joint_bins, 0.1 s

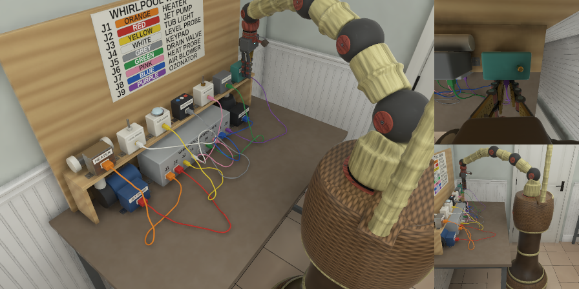R joints 29 59 8 49 -1 64 -32, 738 -400 1087, 0 -1 -100, 5 -100 1, 13. Torso joints 416. Base. Camera -1 756 1777, 48 -60 -64, -78 -62 -1

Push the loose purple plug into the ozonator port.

128 128 128 128 128 128 128 46 128 128 128 128
